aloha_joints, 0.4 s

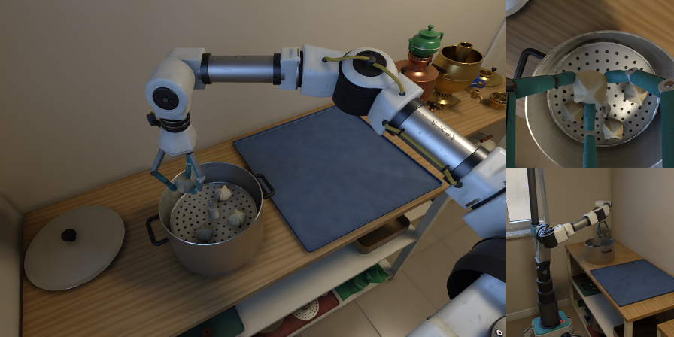R joints 109 -1 -100 56 -73 83 -27, 613 172 207, 9 8 -99, -13 -99 -9, 40, tips 0 -26 199, 23 13 199, -23 13 199. Torso joints 325. Base. Camera 72 262 799, 61 -33 -72, -51 -86 -4
[1.895, -0.019, -1.752, 0.970, -1.278, 1.454, -0.469, 0.23, 0.000, -0.026, 0.199, 0.023, 0.013, 0.199, -0.023, 0.013, 0.199, 0.325, 0.000, 0.000, 0.000]

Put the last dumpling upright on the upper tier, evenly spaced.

[1.872, -0.013, -1.764, 0.985, -1.292, 1.429, -0.461, 0.14, 0.000, -0.021, 0.198, 0.017, 0.010, 0.198, -0.017, 0.009, 0.197, 0.325, 0.000, 0.000, 0.000]
